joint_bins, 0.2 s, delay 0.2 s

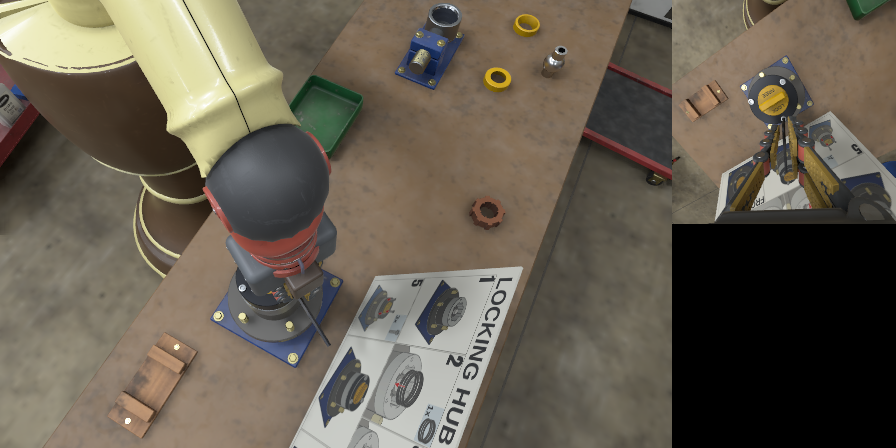R joints 36 21 28 81 0 51 1, 530 -358 183, -2 1 -100, 60 80 0, 14. Torso joints 259. Camera 629 -487 726, -13 38 -91, 94 35 1

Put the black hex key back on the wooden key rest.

128 136 125 120 128 137 128 27 128
